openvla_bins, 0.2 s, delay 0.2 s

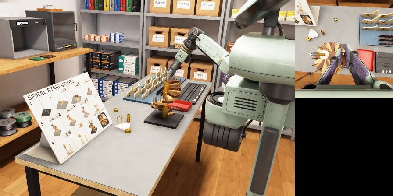R 126 -140 1425, -52 74 43, 31 -30 90, 12. Base. Camera 604, 4 -94 -34

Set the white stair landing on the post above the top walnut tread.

135 118 122 128 128 128 26 128 128 128
